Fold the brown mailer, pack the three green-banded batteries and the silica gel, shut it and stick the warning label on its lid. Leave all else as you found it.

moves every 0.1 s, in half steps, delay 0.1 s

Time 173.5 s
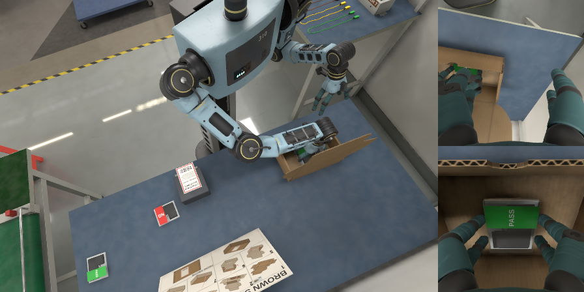C566 R579743348500600500594500535074t519456631i519546631m481546631r481455631e507671327 L599710389515596478585499552112t519566632i519434631m481434631r481566631e551696453

Rt500488500i500511500m500511500r500489500
Rt500491500i500507500m500508500r500491500
Rr500494500
R497494499
R497474499
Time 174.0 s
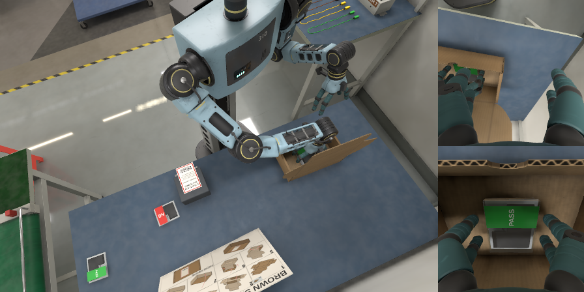C566 R579743348500600500594500535093t519445631i519554631m481555632r481446631e507671327 L599710389515596478585499552112t519566632i519434631m481434631r481566631e551696453

R498450501
R498418501
R496396502
R496398502
R496414500
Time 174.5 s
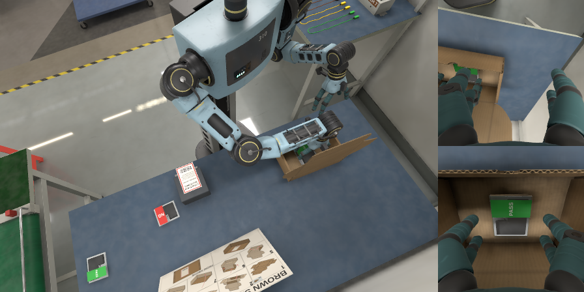C566 R579733348500600500594500535093t519445631i519554631m481555632r481445631e506669324 L599710389515596478585499552112t519566632i519434631m481434631r481566631e551696453

R497444499
R498468501
hold
hold
hold
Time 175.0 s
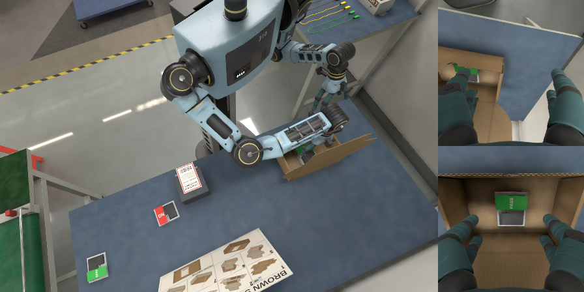C566 R579722348500600500594500535093t519445631i519554631m481555632r481445631e507666321 L599710389515596478585499552112t519566632i519434631m481434631r481566631e551696453

hold
R472498490t500495500i500506500m500505500r500495500
R444498476
R401498458
R366498443500502500500
R341496432r500499500
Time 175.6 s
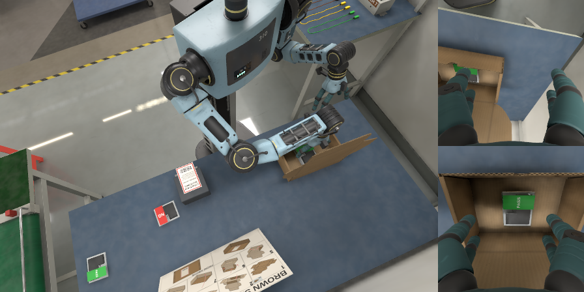C566 R575722346500600500594500535102t519441631i519559631m481559631r481441631e501667316 L599710389515596478585499552112t519566632i519434631m481434631r481566631e551696453

R329496428
R322496427e329484428
R319496426
R319494426
R319494426
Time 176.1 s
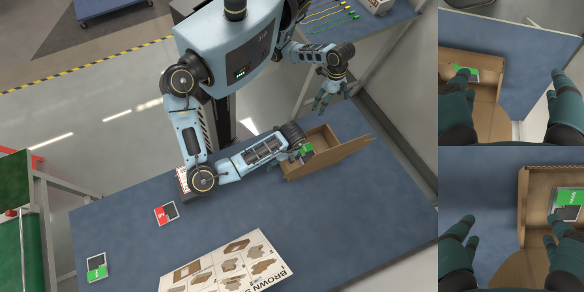C566 R542721331501600500594499534104t519440631i519560631m481560631r481440631e471667302 L599710389515596478585499552112t519566632i519434631m481434631r481566631e551696453

R320494428
R320494428500502504500
R320494428
R320494428
R322494427
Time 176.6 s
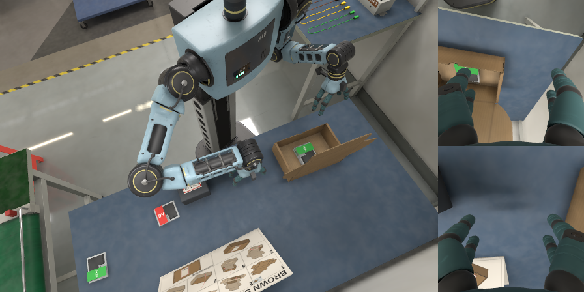C566 R508720317501600500594499533104t519440631i519560631m481560631r481440631e434653300 L599709389515596478585499552112t519566632i519434631m481434631r481566631e551696453

R322494427
R324494426
R324492426e422362591
R324492426498502501500e440380594
R324492426
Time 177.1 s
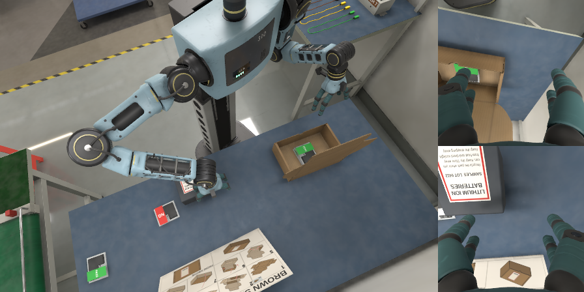C566 R474720303500600500594500533104t519440631i519560631m481560631r481440631e410625314 L599709389515596478585499552112t519566632i519434631m481434631r481566631e551696453

R322492427
R324492426498502501500
R326492427
R337492431
R364492444
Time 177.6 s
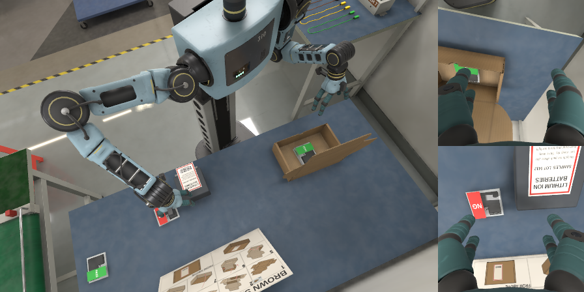C566 R440719289501600500595499532104t519440631i519560631m481560631r481440631e404609328 L599709389515596478585499552112t519566632i519434631m481434631r481566631e551697453

R397494458
R437496475
hold
R488498497
hold
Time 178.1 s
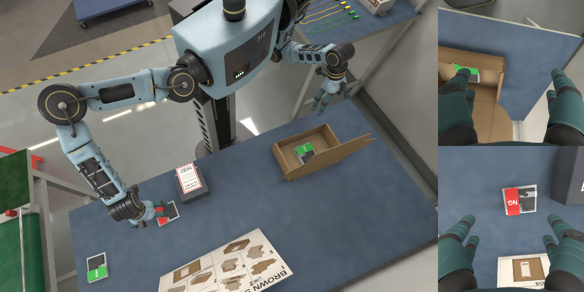C566 R421718281501600500595499532104t519440631i519560631m481560631r481440631e403608331 L598709389515596478585499552112t519566632i519434631m481434631r481566631e551697453

hold
hold
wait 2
R503498503
R504498505
hold
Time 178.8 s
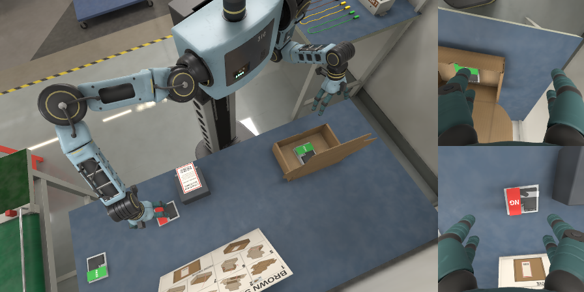C566 R420718281500600500595500532104t519440631i519560631m481560631r481440631e403608331 L599709389515596478585499552112t519566632i519434631m481434631r481566631e551697453

hold
hold
hold
B498494500
B494484500
B490471501
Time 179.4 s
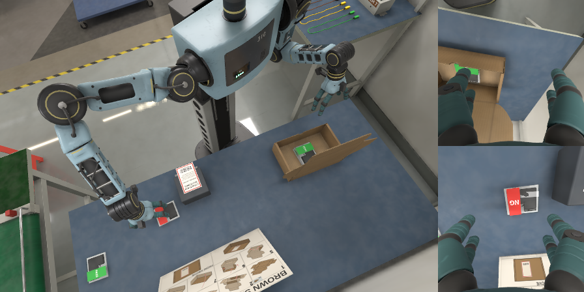C566 R420718281500600500595500532104t519440631i519560631m481560631r481440631e402608331 L598710388515596478585499552112t519566632i519434631m481434631r481566631e550697452

B487461501
B484452501
B482447501
B481444502
B481443502
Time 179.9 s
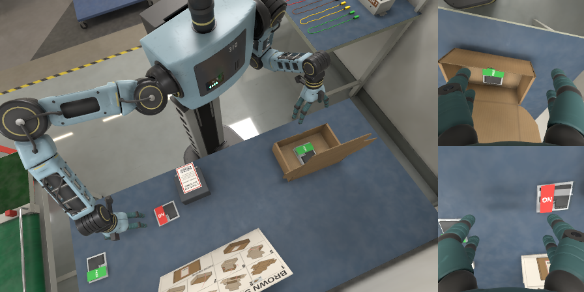C566 R397718271500600500595500532104t519440631i519560631m481560631r481440631e382608322 L575709379515596478585499552112t519566632i519434631m481434631r481566631e530697444

B482445501
B483450501
B485458501
B489468501
B493479501
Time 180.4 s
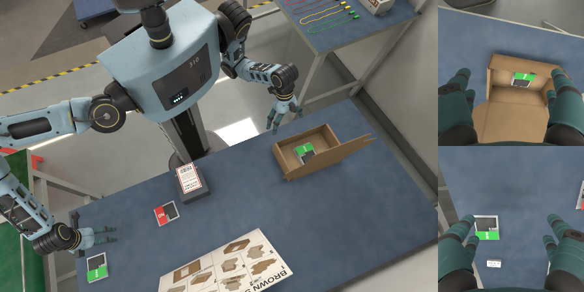C566 R372718259500600500594500533104t519440631i519560631m481560631r481440631e356608310 L549709369516596478585498553112t519566632i519434631m481434631r481566631e503697433

B497490500
hold
hold
hold
hold
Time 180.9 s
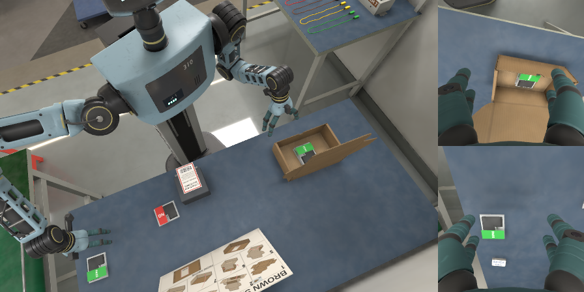C566 R370718258500600500594500533104t519440631i519560631m481560631r481440631e351607308 L547710368515596478585499553112t519566632i519434631m481434631r481566631e498697431

hold
hold
hold
hold
hold
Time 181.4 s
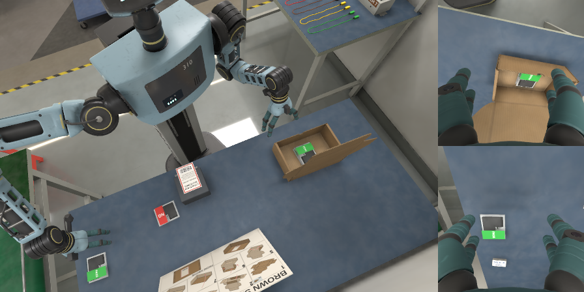C566 R369718258500600500594500533104t519440631i519560631m481560631r481440631e351608308 L546709367515596478585498553112t519566632i519434631m481434631r481566631e498697431

hold
hold
R489514481
R479530457
R465554424
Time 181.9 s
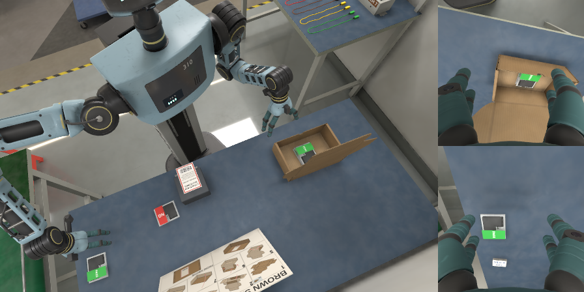C566 R369718257500600500594500533104t519440631i519560631m481560631r481440631e351608307 L546709367515596478585499553112t519566632i519434631m481434631r481566631e498697431

R452568401
R455568402
R462556418
R478534449
R487516475
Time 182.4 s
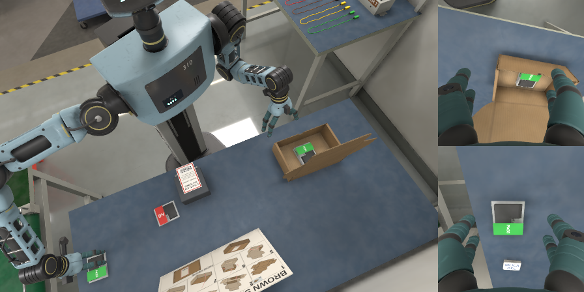C566 R361730241501600501594499533104t519440631i519560631m481560631r481440631e354622296 L546709367515596478585499553112t519566632i519434631m481434631r481566631e498697431

hold
hold
hold
hold
hold
hold
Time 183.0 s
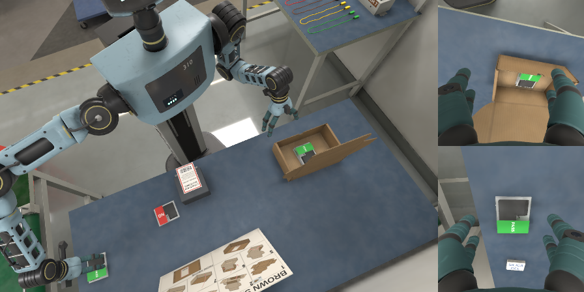C566 R359732238500600500594500533104t519440631i519560631m481560631r481440631e355625294 L546709367515596478585499553112t519566632i519434631m481434631r481566631e498697431

R504520500500502500500t500504500i500496500m500496500r500504500
R506542498500504500500
R507560497t500504500i500496500r500504500
R507566497t500504500i500496500m500497500r500504500
R506564499500502500500t500504500i500496500m500496500r500504500
R503556501t500504500i500496500r500504500
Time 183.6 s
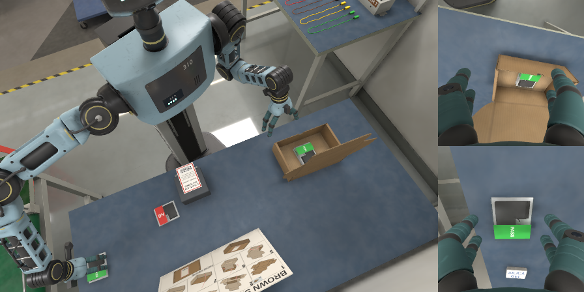C566 R360740237500600500595500531094t519445631i519556631m481556632r481445631e358630291 L546709367515596478585499553112t519566632i519434631m481434631r481566631e498697431

R502538504t500504500i500496500m500497500r500504500
R501520502t500504500i500496500m500497500r500504500
Rt500504500i500496500m500496500r500504500
Rt500504500i500496500r500504500
Rt500504500i500496500m500496500r500504500
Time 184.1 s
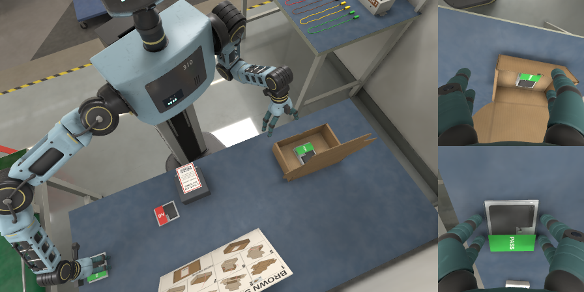C566 R361747237500600500595500531082t519452631i519550631m481551632r481450631e361635288 L546709367515596478585499553112t519566632i519434631m481434631r481566631e498697431

Rt500504500i500496500m500496500r500504500
Rt500504500i500496500r500504500
Rt500504500i500496500m500496500r500504500
Rt500499500i500501500r500504500
Rt500499500m500501500r500504500
Rt500501500i500499500m500499500r500501500
Rt500505500i500492500m500493500r500506500
Rt500509500i500486500m500487500r500512500
Rt500510499i500485499m500485499r500515499
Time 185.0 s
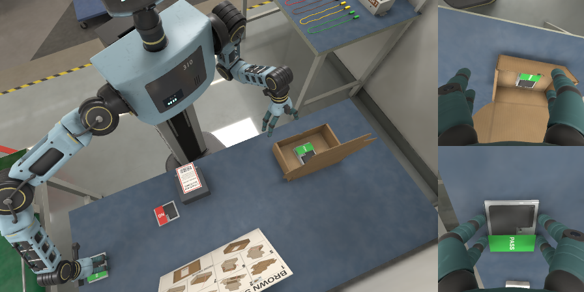C566 R361747237500600500595500531072t519457631i519545631m481545631r481457631e361635288 L546709367515596478585499553112t519566632i519434631m481434631r481566631e498697431

R501494502i500486500m500486500
R502474504
R509450507
R545438522t500508500
R587440540
R630450559
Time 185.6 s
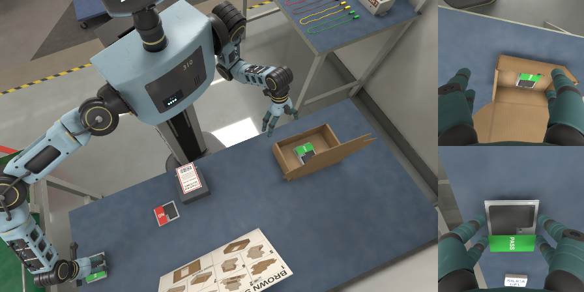C566 R362742238500600500595500531071t519458631i519545631m481545631r481458631e358631290 L546709367515596478585498553112t519566632i519434631m481434631r481566631e498697431

R657462569500498500500
R670468574
R675472576
R676474578
R677474580
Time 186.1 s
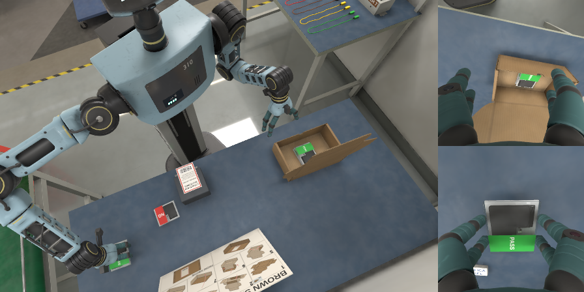C566 R390735249499600500595501531071t519458631i519545631m481545631r481458631e357626292 L546709367515596478585498553112t519566632i519434631m481434631r481566631e498697431

R677474580
R678474577499498498500
R678474577
R676474578e577578447
R676474578
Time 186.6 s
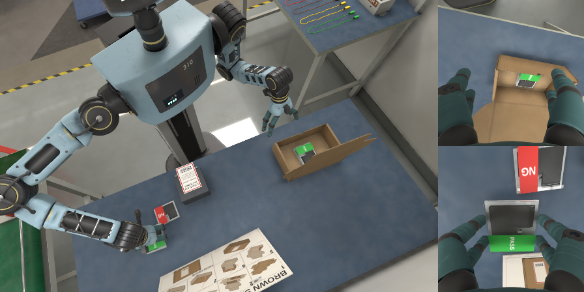C566 R424730264499600500595501532071t519458631i519545631m481545631r481458631e363635285 L546709367515596478585498553112t519566632i519434631m481434631r481566631e498697431

R676472578
R674474579
R674474579499498498500
R674474579e659566470
R676474578
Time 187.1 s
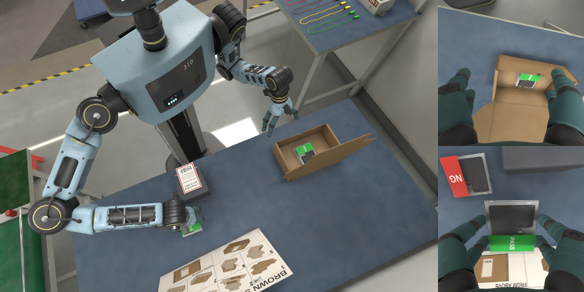C566 R458726278500600500595500532071t519458631i519545631m481545631r481458631e384651275 L546709367515596478585498553112t519566632i519434631m481434631r481566631e498696431

R677474580
R675472581500498500500
R676472583
R671474587501498497500
R661478600
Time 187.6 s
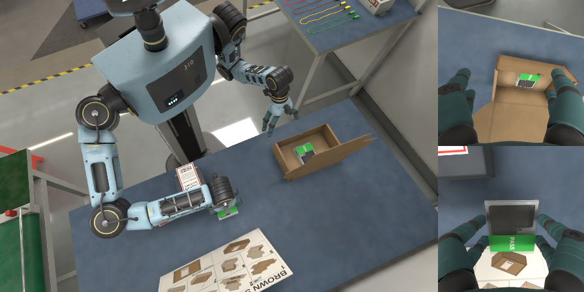C566 R492721292499600500594501533071t519458631i519545631m481545631r481458631e418660275 L546709367515596478585498553112t519566632i519434631m481434631r481566631e498697431

R649482616
R624488634499498498500
R601492641e621496587
R573494627
R551496602
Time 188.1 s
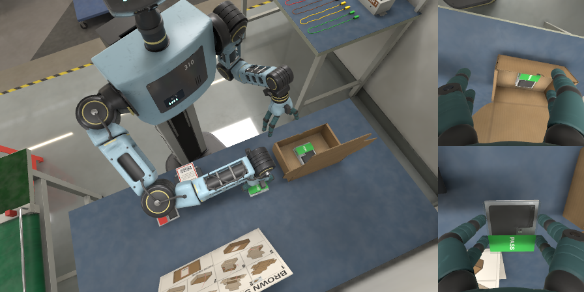C566 R519718314499600500594501534071t519458631i519545631m481545631r481458631e448662288 L546710367515596478585499553112t519566632i519434631m481434631r481566631e498697431

R528498564
hold
R503500512
R499500503501500497500
hold
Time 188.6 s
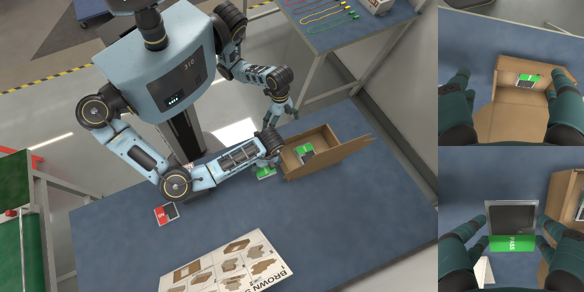C566 R526718327499600500594501534071t519458631i519545631m481545631r481458631e456661296 L546710368515596478585499553112t519566632i519434631m481434631r481566631e498697431

hold
B500501500
B502506500
B506517500
B511529500
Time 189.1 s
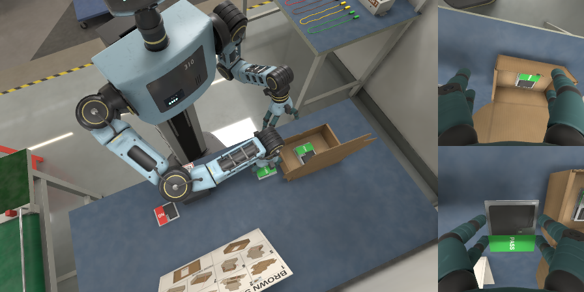C566 R527718327500600500594500534071t519458631i519545631m481545631r481458631e457661297 L547709368515596478585499553112t519566632i519434631m481434631r481566631e499697431

B515540500
B518549500
B520555500
B522558499
B522558499
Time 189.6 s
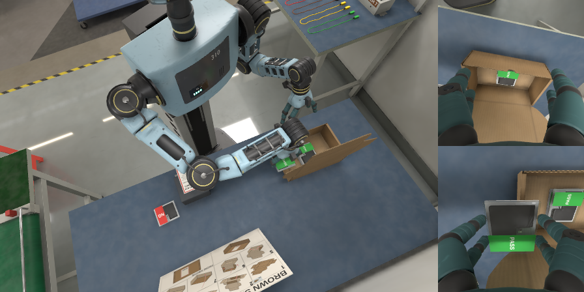C566 R545718334500600500594500534071t519458631i519545631m481545631r481458631e478661305 L565710375515596478585499553112t519566632i519434631m481434631r481566631e520697440

B520555500
B518549500
B515541500
B512532500
B507520500
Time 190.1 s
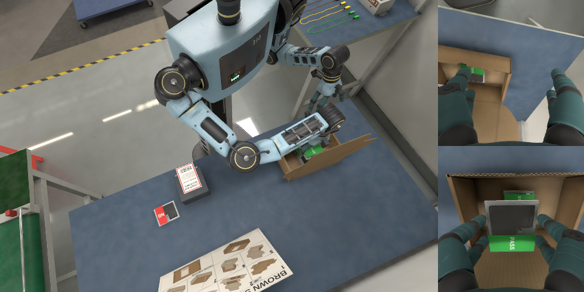C566 R576718346500600500594500534071t519458631i519545631m481545631r481458631e505661315 L596710387515596478585499552112t519566632i519434631m481434631r481566631e547697450

hold
hold
R490500498 B500500500
R485512496
R482534495
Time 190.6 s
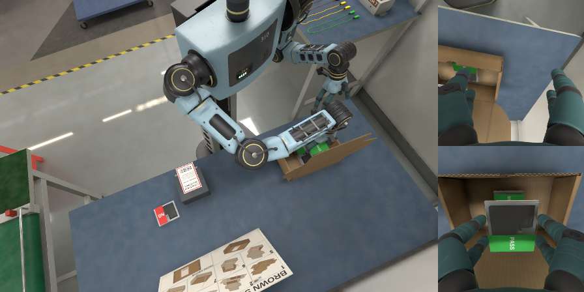C566 R579718348500600500594500534071t519458631i519545631m481545631r481458631e509662317 L599709388515596478585498552112t519566632i519434631m481434631r481566631e552697452

R482566495
R483590496
R488594497
R493580499
R496562500
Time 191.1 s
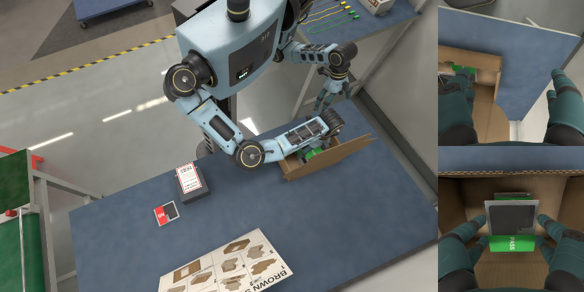C566 R578730347500600500594500534071t519458631i519545631m481545631r481458631e507666318 L601710389515596478585499553112t519566632i519434631m481434631r481566631e552697452

R498546501
R498530501
hold
hold
hold
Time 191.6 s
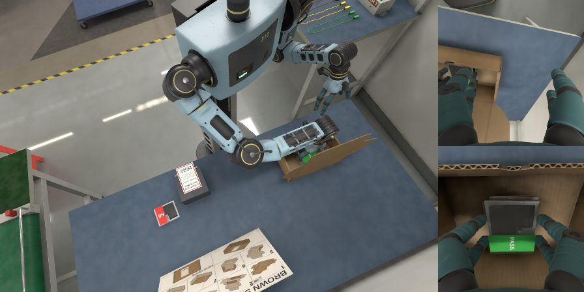C566 R578739347500600500594500534071t519458631i519545631m481545631r481458631e507669321 L601710389515596478585499553112t519566632i519434631m481434631r481566631e552697452

hold
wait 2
R496498500
R493498499
hold
R496500500
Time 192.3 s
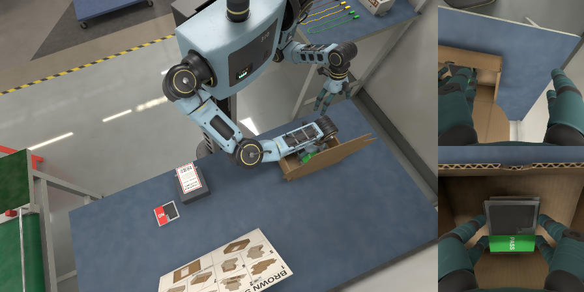C566 R577740347500600500594500534071t519458631i519545631m481545631r481458631e507669321 L601710389515596478585499553112t519566632i519434631m481434631r481566631e552697452

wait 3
Rt500506500i500489500m500490500r500510500
Rt500502500i500496500m500497500r500503500
Rt500499500i500501500m500501500r500499500
Rt500497500i500503500m500503500r500497500
Rt500495500i500505500m500505500r500495500
Rt500487500i500512500m500512500r500488500
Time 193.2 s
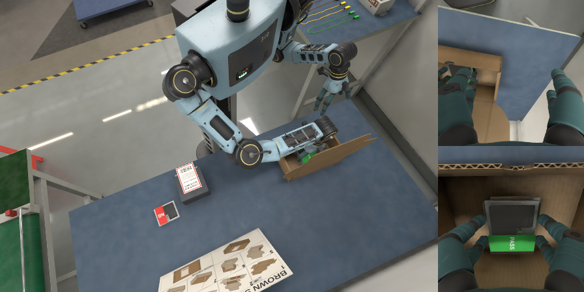C566 R577740347500600500594500534075t519456631i519547631m481547631r481456631e506670321 L601710389515596478585499553112t519566632i519434631m481434631r481566631e552697452

Rt500490500i500508500m500508500r500490500
Rt500494500i500504500m500504500
R497496499
R497478499i500499500m500499500r500499500
R497456499
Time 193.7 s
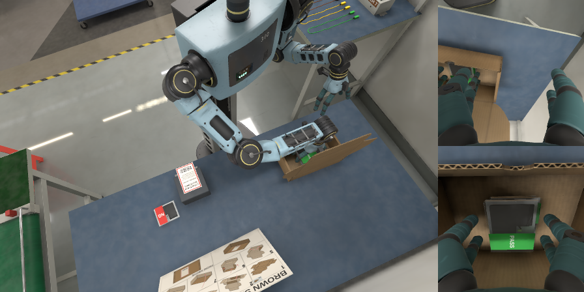C566 R577740347500600500594500534094t519445631i519555631m481555631r481446631e506669321 L601710389515596478585499553112t519566632i519434631m481434631r481566631e552697452

R498430501
R498412501
R498412501e502468475
R496428500
R496452500
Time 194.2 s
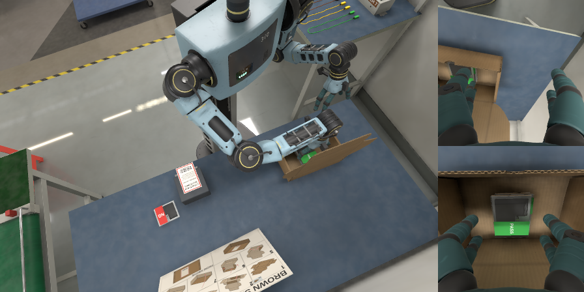C566 R577728347500600500594500534093t519445631i519555631m481555631r481445631e506666317 L601710389515596478585499553112t519566632i519434631m481434631r481566631e552697452

hold
hold
R498496501
hold
hold
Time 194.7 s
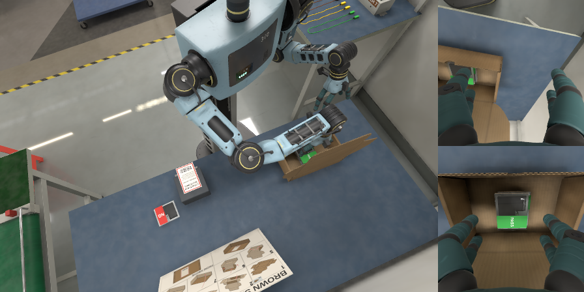C566 R577722347500600500594500534093t519445631i519555631m481555631r481445631e507664316 L601710389515596478585499553112t519566632i519434631m481434631r481566631e552697452

R473498494500494500500t500512500i500489500m500489500r500511500
R446496486500488500500
R405496476500478500500t500512500i500489500m500490500r500511500
R370496467500472500500t500505500i500496500m500497500r500504500
R345496459500466500500t500503500i500496500m500496500r500504500
R331494453500464500500i500496500m500496500r500504500
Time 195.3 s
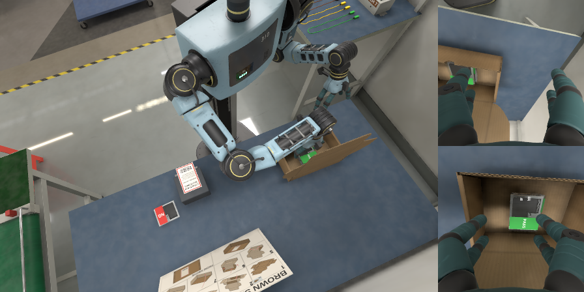C566 R566721344501600500591499542069t519458631i519544631m481544632r481456631e498665309 L601710389515596478585499552112t519566632i519434631m481434631r481566631e552697452

R328494446501460502500e343474429
R334492435501460502500t500503500i500496500m500497500r500503500e338458440
R353492409500458504500t500509499i500489499m500489499r500511499
R378490381499458503500t500501500i500500499m500499500r500500499
R409492356499458503500t500497500i500502500r500498500
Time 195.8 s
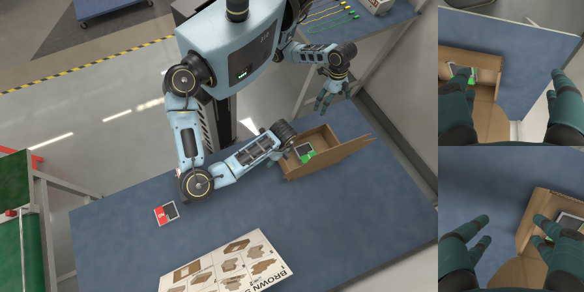C566 R535720333502600500577499564059t519462631i519538631m481539631r481462631e468660296 L600709389515596478585499552112t519566632i519434631m481434631r481566631e552697452

R434492339499458503500i500505500m500504500
R452492335499462503500
R462492342498464501500r500499500
R469492369498470501500
R477492401498478501500
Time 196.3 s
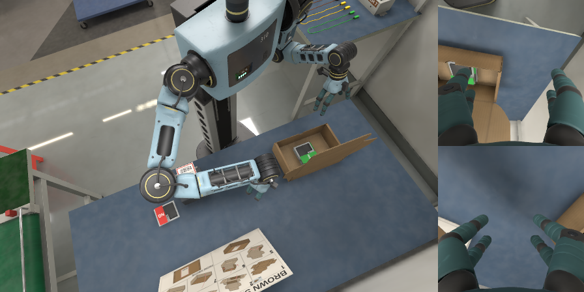C566 R522719304500600501557499582063t519460631i519540631m481540631r481460631e447649293 L600709389515596478585499552112t519566632i519434631m481434631r481566631e552697452

R484494439498486501500
hold
hold
hold
hold
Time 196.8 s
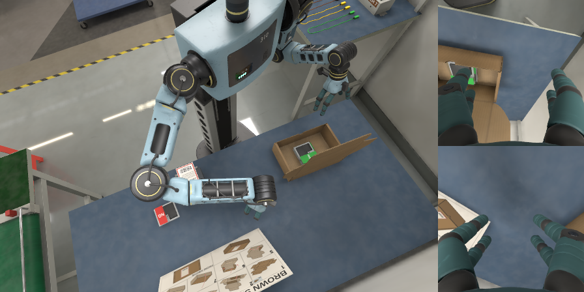C566 R519718291500600500549500587064t519460631i519540631m481540631r481460631e444647294 L600709389515596478585499553112t519566632i519434631m481434631r481566631e552697452

hold
hold
hold
R502500504
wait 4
B499498500
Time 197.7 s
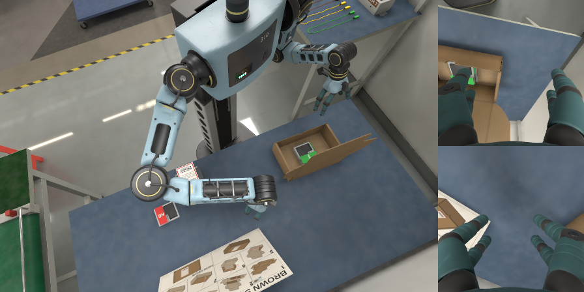C566 R519718291500600500549500587064t519460631i519540631m481540631r481460631e444647294 L600709389515596478585499553112t519566632i519434631m481434631r481566631e552697452

B497492500
B494483500
B491473500
B487463500
B484455500
